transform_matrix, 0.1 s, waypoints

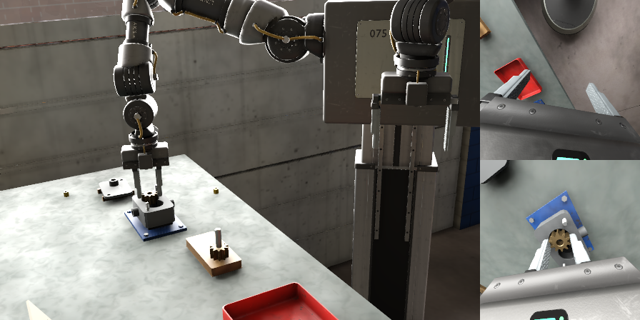R 177 -603 77, 0 0 -100, -37 93 0, 39. L 387 -2 300, 0 0 -100, 0 100 0, 110. Base. Camera 1336 -79 619, -91 -23 -35, -22 97 -4
right matrix: -0.929 -0.370 0.000 0.177 -0.370 0.929 -0.002 -0.603 0.001 -0.002 -1.000 0.077; gripper: 0.039
left matrix: -1.000 -0.001 0.000 0.387 -0.001 1.000 0.000 -0.002 0.000 0.000 -1.000 0.300; gripper: 0.110
base: 0.000 0.000 0.000

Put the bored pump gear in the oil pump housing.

right matrix: -0.934 -0.356 -0.001 0.176 -0.356 0.934 -0.004 -0.603 0.002 -0.003 -1.000 0.072; gripper: 0.026
left matrix: -1.000 -0.001 0.000 0.387 -0.001 1.000 0.000 -0.002 0.000 0.000 -1.000 0.301
